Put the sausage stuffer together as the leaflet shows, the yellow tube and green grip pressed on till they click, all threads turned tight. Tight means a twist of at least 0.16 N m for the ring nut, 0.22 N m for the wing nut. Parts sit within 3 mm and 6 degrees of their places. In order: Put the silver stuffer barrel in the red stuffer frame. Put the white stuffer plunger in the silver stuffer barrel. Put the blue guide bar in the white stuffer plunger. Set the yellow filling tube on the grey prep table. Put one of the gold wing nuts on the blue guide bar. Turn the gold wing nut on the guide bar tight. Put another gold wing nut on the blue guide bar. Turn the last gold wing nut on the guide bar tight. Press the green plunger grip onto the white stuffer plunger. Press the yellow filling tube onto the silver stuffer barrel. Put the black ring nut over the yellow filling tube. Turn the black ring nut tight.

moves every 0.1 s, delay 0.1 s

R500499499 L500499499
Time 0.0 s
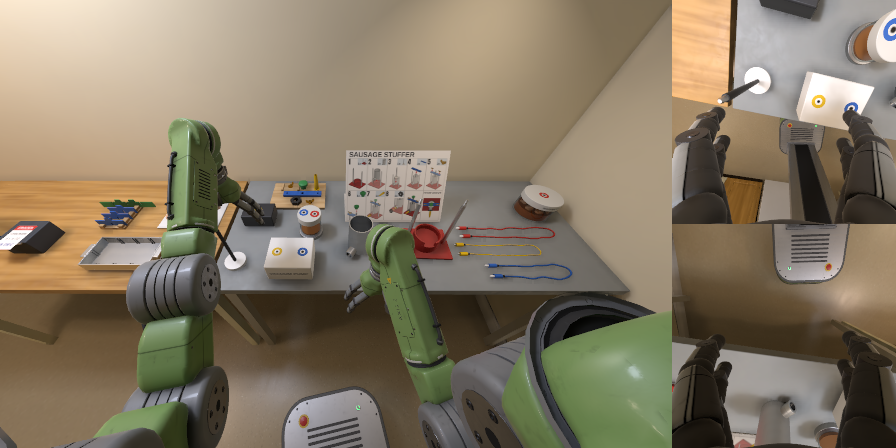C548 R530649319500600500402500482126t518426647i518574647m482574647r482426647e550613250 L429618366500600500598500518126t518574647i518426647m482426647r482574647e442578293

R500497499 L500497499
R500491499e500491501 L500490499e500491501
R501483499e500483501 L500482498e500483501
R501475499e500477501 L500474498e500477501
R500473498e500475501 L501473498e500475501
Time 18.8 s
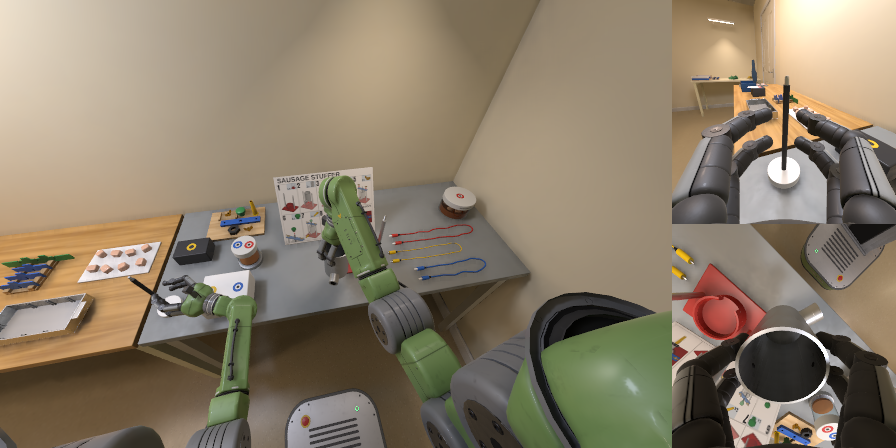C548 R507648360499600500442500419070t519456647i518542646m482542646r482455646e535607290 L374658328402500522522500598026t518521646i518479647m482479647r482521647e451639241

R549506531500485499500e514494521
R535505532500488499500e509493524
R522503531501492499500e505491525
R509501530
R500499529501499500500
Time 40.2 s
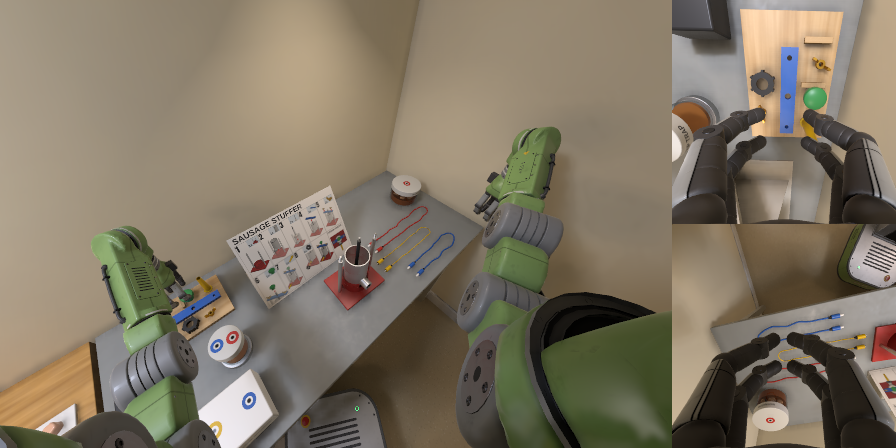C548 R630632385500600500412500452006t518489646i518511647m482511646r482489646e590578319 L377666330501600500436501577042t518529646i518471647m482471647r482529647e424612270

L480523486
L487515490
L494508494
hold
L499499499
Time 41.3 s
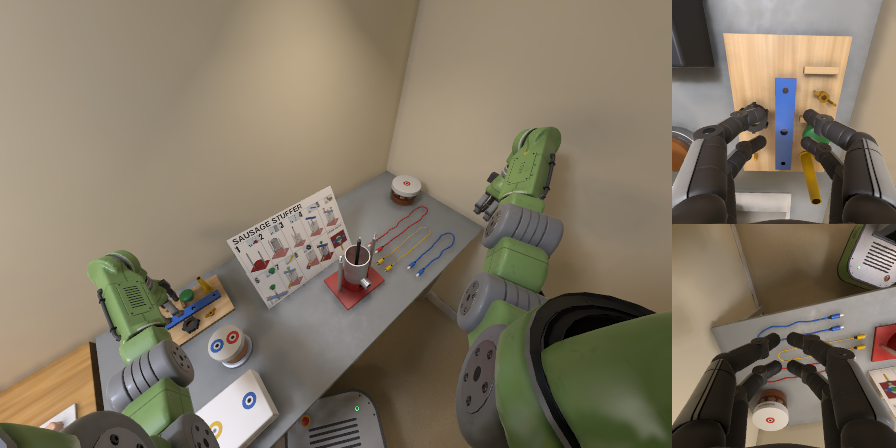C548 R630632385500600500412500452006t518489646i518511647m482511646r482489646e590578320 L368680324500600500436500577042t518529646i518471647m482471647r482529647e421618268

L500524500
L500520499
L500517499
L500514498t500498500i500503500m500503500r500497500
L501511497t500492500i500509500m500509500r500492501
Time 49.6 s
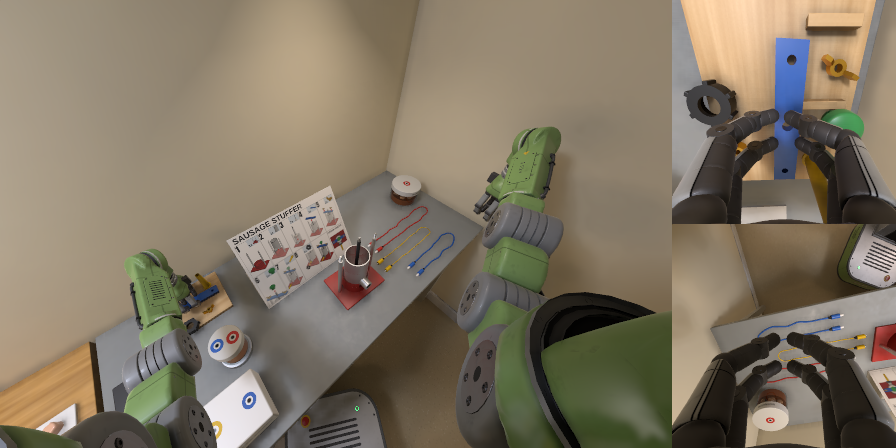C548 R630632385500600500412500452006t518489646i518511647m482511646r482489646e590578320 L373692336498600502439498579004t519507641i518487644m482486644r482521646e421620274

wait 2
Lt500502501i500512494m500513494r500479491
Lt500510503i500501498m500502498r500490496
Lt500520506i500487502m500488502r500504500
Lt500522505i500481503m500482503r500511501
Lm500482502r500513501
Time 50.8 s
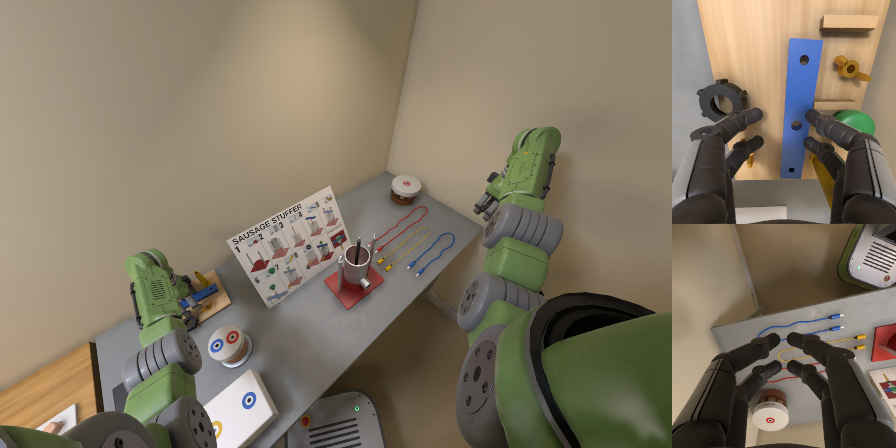C548 R630632385500600500412500452006t518489646i518511647m482511646r482489646e590578320 L373692336498600502439498579047t519531646i518468647m482468647r482533647e421620274

hold
hold
Lr500499500
hold
L500500499t499503501r500499500
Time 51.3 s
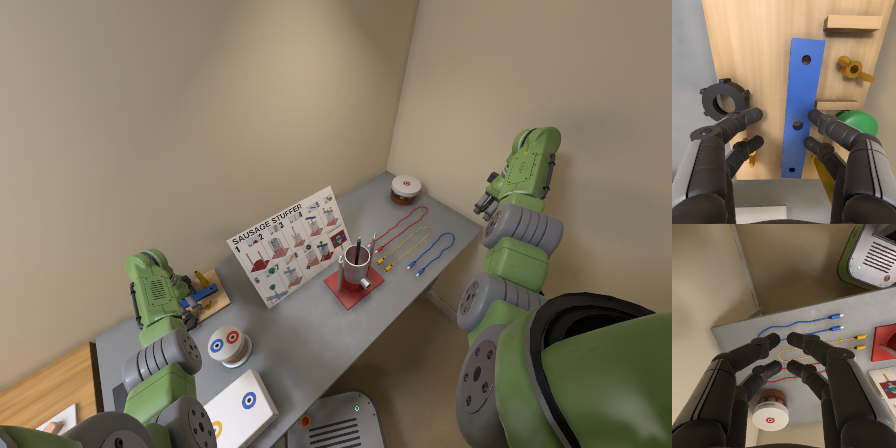C548 R630632385500600500412500452006t518489646i518511647m482511646r482489646e590578320 L373692336498600502439498579050t519534647i518468647m482468647r482532647e421620274

L500497497499500498500
L501492495498500498500t499502500
L500481495t500495499i500507499m500508499r500492499
L500473496500500499500t501485496i500519495m500519495r500481495
L500474495500500499500t501498500i500502500m500502500r500498500
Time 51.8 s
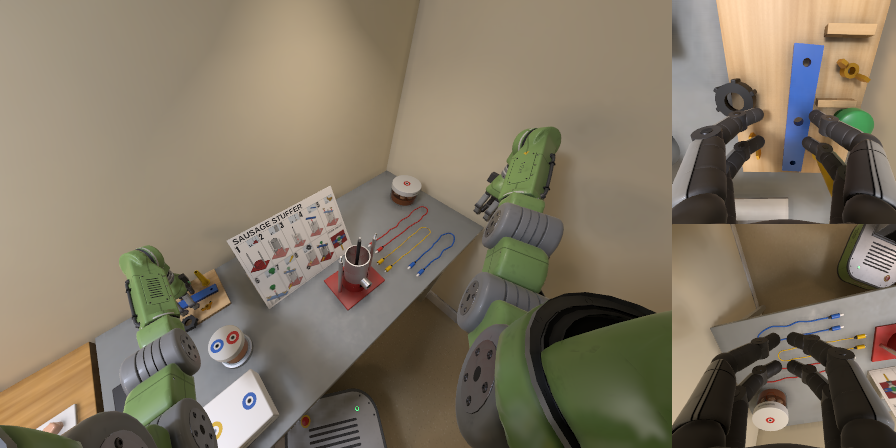C548 R631632385500600500412500452006t518489646i518511647m482511646r482489646e590578319 L373686334500600500439500579046t518533647i518471646m482471646r482528646e422619273

L501481495499500498500t500498500i500501500m500501500r500500501
L501490496t500502501i500492502m500492502r500509502
Li500495501r500505501
Lm500496501
hold
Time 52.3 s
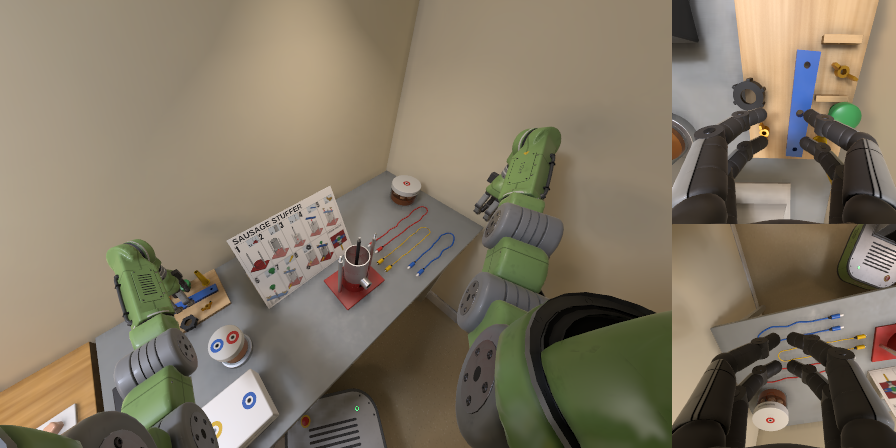C548 R630632385500600500412500452006t518489646i518511647m482511646r482489646e590578320 L374680333502600499439502579041t518529646i518472646m482472646r482528647e421616273

L499500501
L500498507500501501500
L501498515
L505503522500502501500
L510510524501503501500
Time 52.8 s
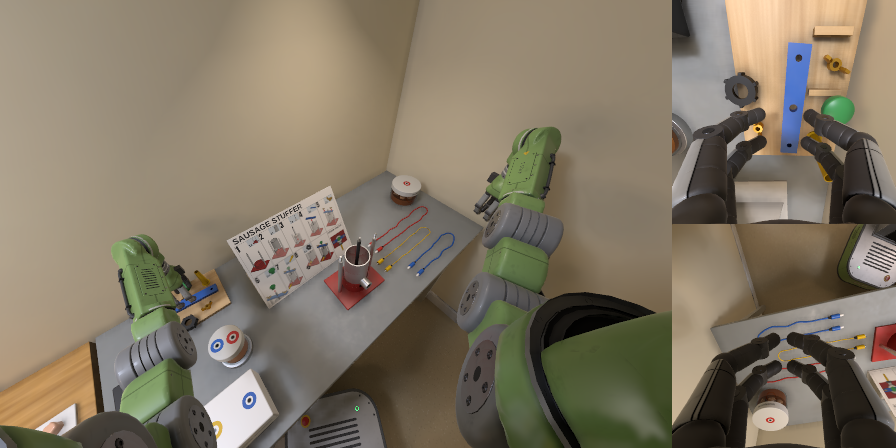C548 R630632385500600500412500452006t518489646i518511647m482511646r482489646e590578320 L374680338501600499440501580042t518529646i518471647m482471647r482529647e420615276

L511517517501503501500
L509521507501503500500
L505522500
L502520498
L500518498
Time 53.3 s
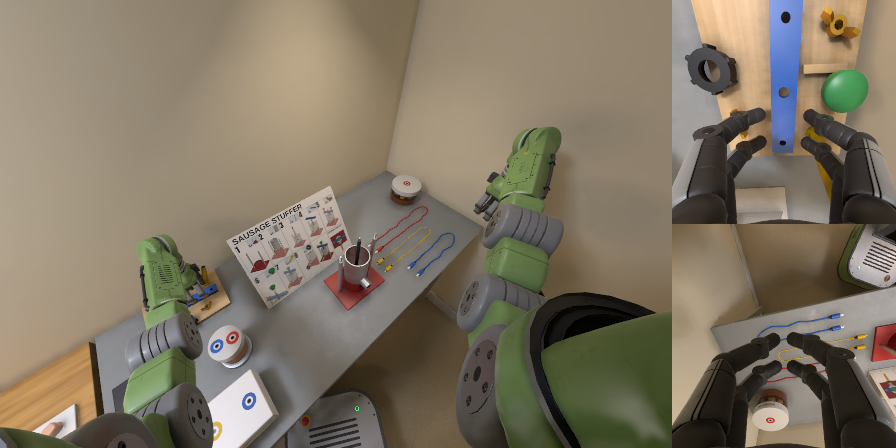C548 R630632385500600500412500452006t518489646i518511647m482511646r482489646e590578319 L378689344500600499444501583042t518529646i518471647m482471647r482529647e421616280

L500515499t500498500i500503500m500503500r500497500
L500509499t500492500i500508500m500509500r500492500
Lt500490500i500510500m500507500r500496500
Lt500496500i500505500m500505500r500501500
L500502499i500501500m500502500r500499500
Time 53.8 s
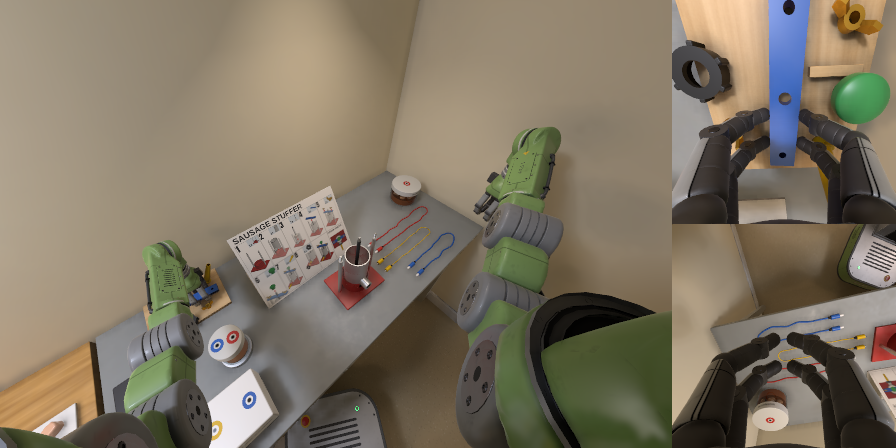C548 R630632385500600500412500452006t518489646i518511647m482511646r482489646e590578320 L378694344500600500444500583029t518522647i518477647m482476647r482523646e421618281

Lt500494498i500510497m500511497r500489497
Lt500487495i500519493m500520493r500479493
Lt500483494i500525490m500526490r500475490
Lt500484494m500525490
hold
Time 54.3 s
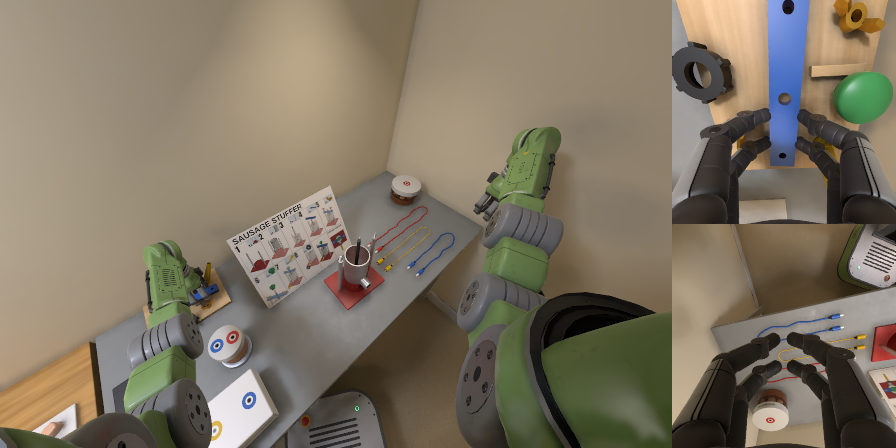C548 R630632385500600500412500452006t518489646i518511647m482511646r482489646e590578320 L378694344500600500444500583026t518521646i518479646m482478646r482521646e421618281

hold
L499491499
L499480498
L496466497501499500500
L495457494502497499500
L491448491504495499500
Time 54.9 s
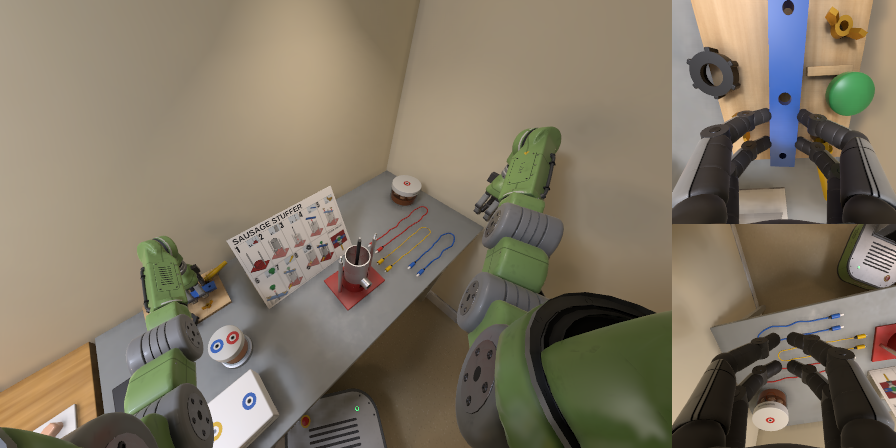C548 R631632385500600500412500452006t518489646i518511647m482511646r482489646e590578319 L378687343500600500443500582026t518521646i518479646m482478646r482521646e422617279

L487443489505494498500
L485439487505493497500
L484437487505492496500
L486437488505492497500
L491439491505493498500
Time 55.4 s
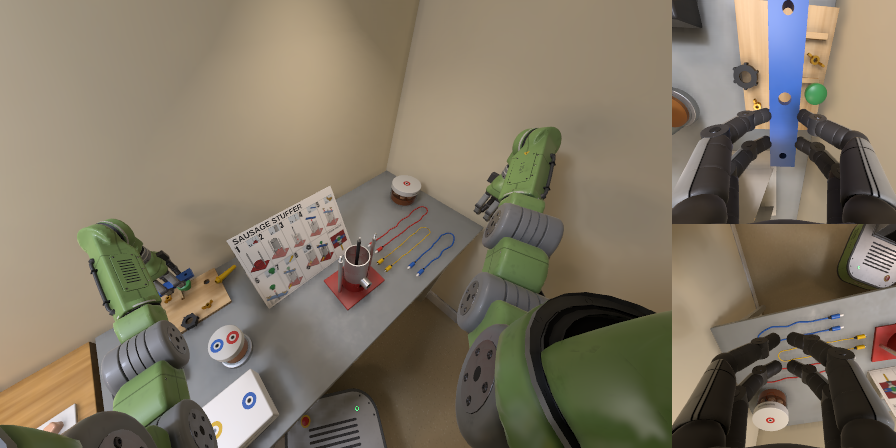C548 R631632385500600500412500452006t518489646i518511647m482511646r482489646e590578320 L372658339504599510434495575026t518521646i518479646m482478646r482521646e419610275

L503443498504494499500
L516448505502495500500
L533453515500497502500
L545458522499498503500
L553465527498500504500
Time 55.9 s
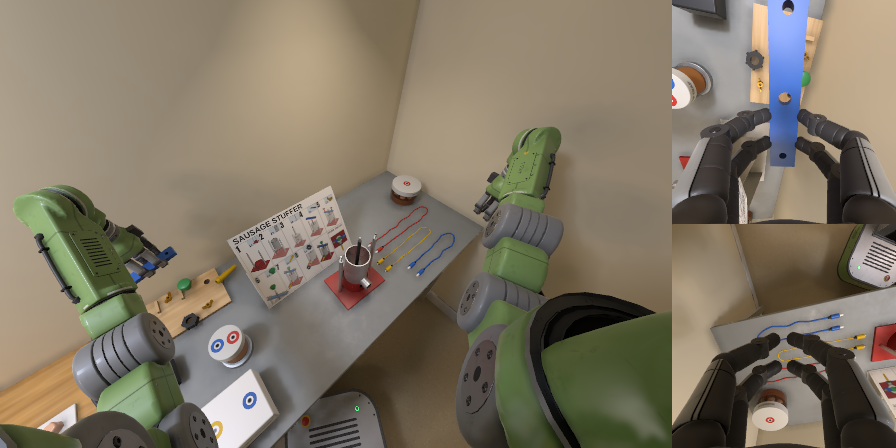C548 R631631385500600500412500452006t518489646i518511647m482511646r482489646e591578320 L377629340503599516427491568026t518521646i518479646m482478646r482521646e420598275

L557471530497501505500
L559477532496501506500
L559482532496502506500
L559485532496503506500
L560487531496503506500
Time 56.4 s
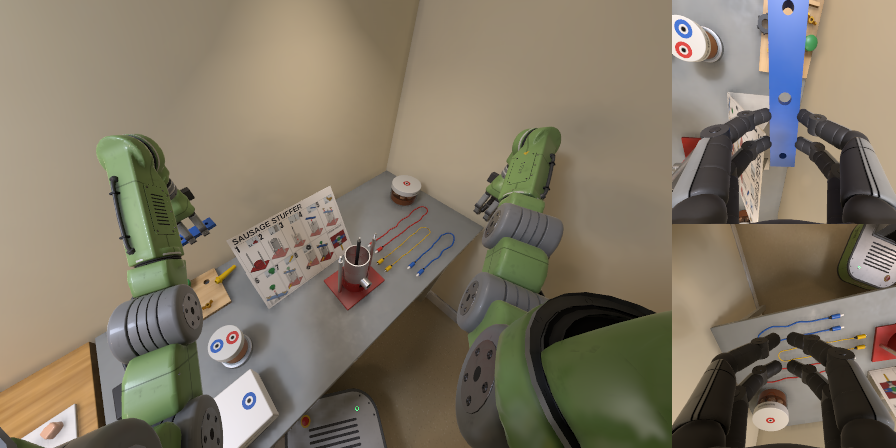C548 R630632385500600500412500452006t518489646i518511647m482511646r482489646e590578319 L407615356493599511429487569026t518521646i518479646m482478646r482521646e434588284

L561490530495503506500
L561492529495502505500
L563493527496502504500
L564494523497503503500
L565497518497503502500
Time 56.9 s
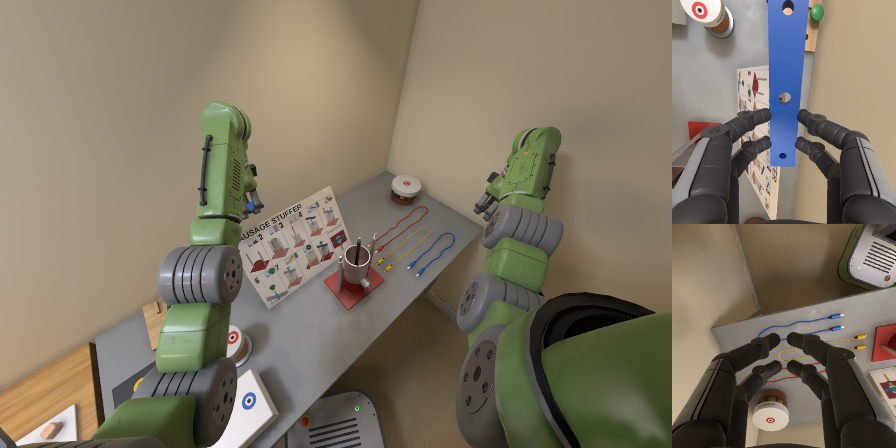C548 R630632385500600500412500452006t518489646i518511647m482511646r482489646e590579319 L440611373483598502433487573026t518521646i518479646m482478646r482521646e451577299

Re500500502 L566499514497503501500e535480520
L567502509498502500500
L568504504499502499500
L567508498499502497500
L566510493500502495500
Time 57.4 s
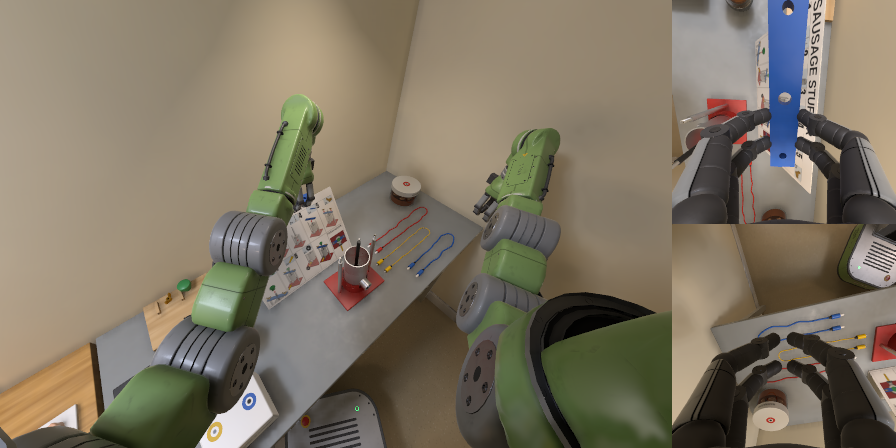C548 R630633385500600500412500452006t518489646i518511647m482511646r482489646e589580319 L476612380480598497437489577026t518521646i518479646m482478646r482521646e470570308

L565513487500502494500
L563515482500501493500e527511496
L557516479501501492500e521514491
L551517476502501492500
L541515477502500492500
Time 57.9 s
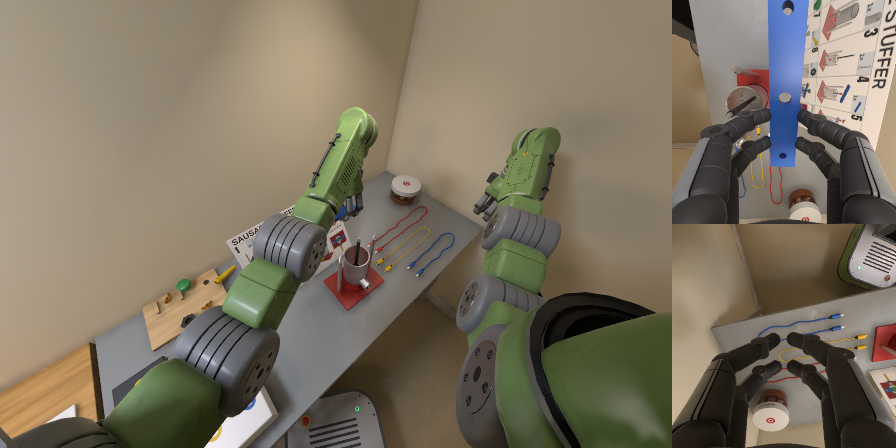C548 R630632385500600500412500452006t518489646i518511647m482511646r482489646e589579319 L511618374489599497439495579026t518521646i518479646m482478646r482521646e485573307

L531513480501500493500
L521509484500500495500
L515507488500500497500
L508503492500500498500
hold
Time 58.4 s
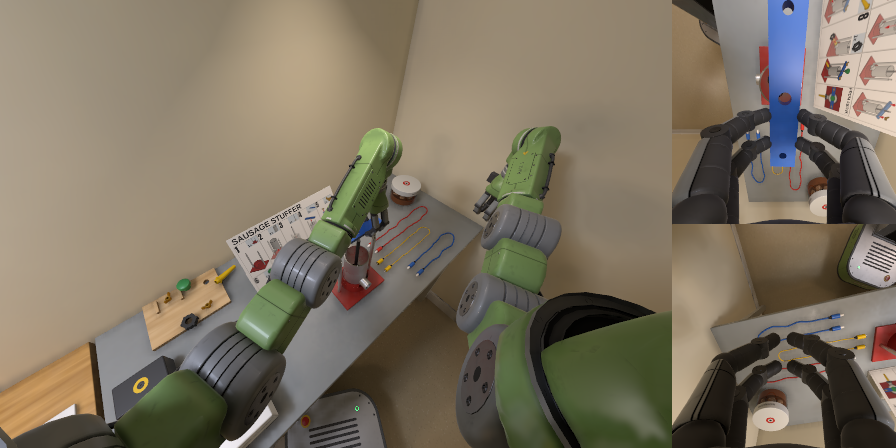C548 R630632385500600500412500452006t518489646i518511647m482511646r482489646e589579319 L528625365499600499438500579026t518521646i518479646m482478646r482521646e490583301

hold
hold
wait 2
L497499497
hold
hold
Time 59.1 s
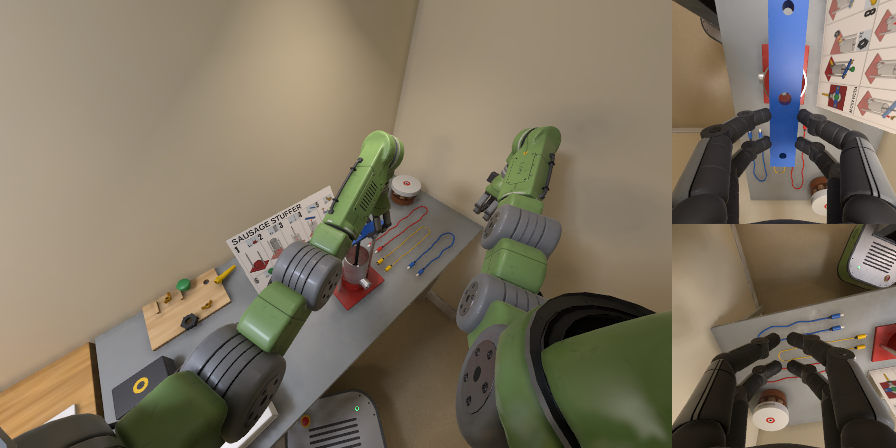C548 R630632385500600500412500452006t518489646i518511647m482511646r482489646e589579319 L528625365500600499439501579026t518521646i518479646m482478646r482521646e490584301

hold
L498499497
L498500497
L498503497
L498505497
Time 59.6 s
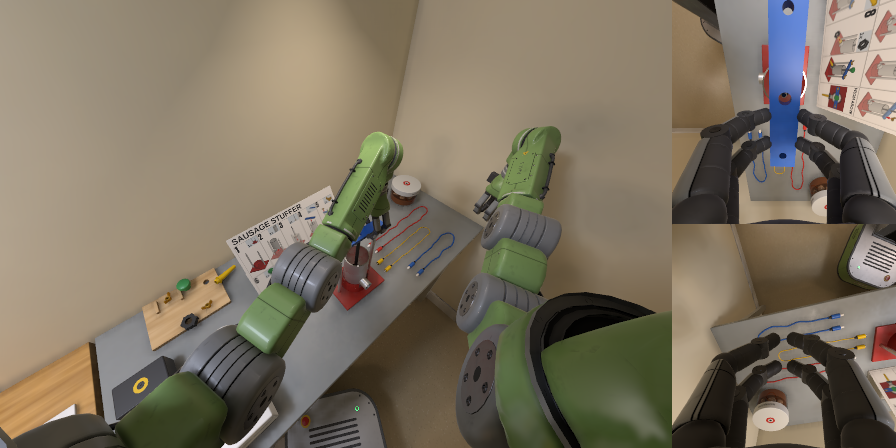C548 R630632385500600500412500452006t518489646i518511647m482511646r482489646e589579319 L528626364500600499438501579026t518521646i518479646m482478646r482521646e490584301

L498506497
L499506498
L499505498
L499504497
hold
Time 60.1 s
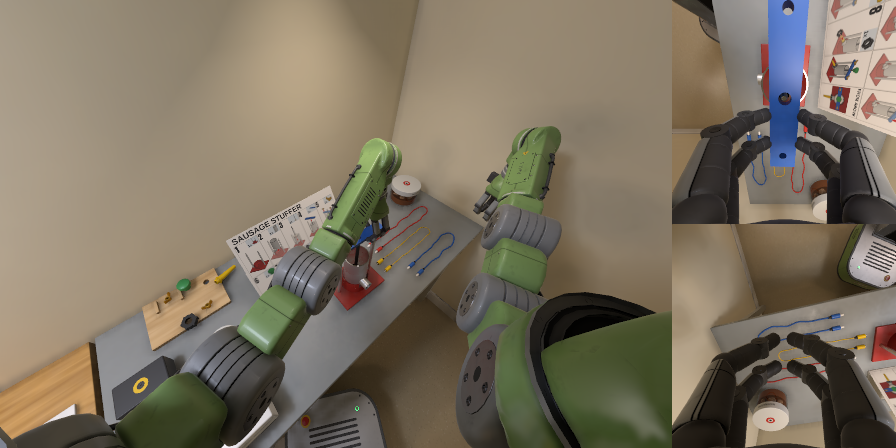C548 R630632385500600500412500452006t518489646i518511647m482511646r482489646e589579319 L528630364500600499439501579026t518521646i518479646m482478646r482521646e490587300

hold
hold
L498498498
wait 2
L499499497
L499501497
L499503497
